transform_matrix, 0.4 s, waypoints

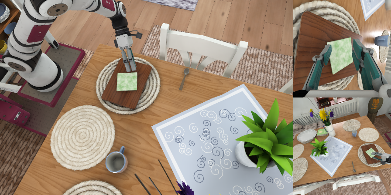R 732 174 868, 43 -58 -69, 13 -72 68, 48. Camera 1022 -261 1639, -20 36 -91, 94 35 -7
matrix: 0.891 0.134 0.435 0.732 0.389 -0.720 -0.575 0.174 0.236 0.681 -0.693 0.868; gripper: 0.048

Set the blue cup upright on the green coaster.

matrix: 0.926 -0.113 0.359 0.743 0.117 -0.821 -0.560 0.119 0.358 0.560 -0.747 0.903; gripper: 0.064
